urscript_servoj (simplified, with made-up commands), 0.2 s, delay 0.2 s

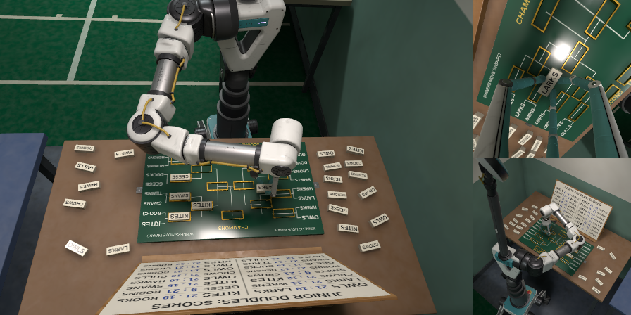R joints 84 28 -74 95 -102 101 74, 533 -27 854, 1 -1 -100, -99 16 -1, 25, tips 0 -22 200, 14 11 198, -14 11 198. Torso joints 271. Base. Camera 887 -286 1743, -47 18 -87, 23 97 8
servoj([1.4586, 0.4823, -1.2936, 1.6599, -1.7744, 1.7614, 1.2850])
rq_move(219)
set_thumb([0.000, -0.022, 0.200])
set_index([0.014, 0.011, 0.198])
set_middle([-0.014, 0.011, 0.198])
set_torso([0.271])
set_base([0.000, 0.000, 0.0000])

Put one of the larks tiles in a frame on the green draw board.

servoj([1.4759, 0.3541, -1.3200, 1.5289, -1.7967, 1.7329, 1.3013])
rq_move(240)
set_thumb([0.000, -0.013, 0.197])
set_index([0.009, 0.005, 0.197])
set_middle([-0.010, 0.005, 0.196])
set_base([0.000, 0.000, -0.0001])
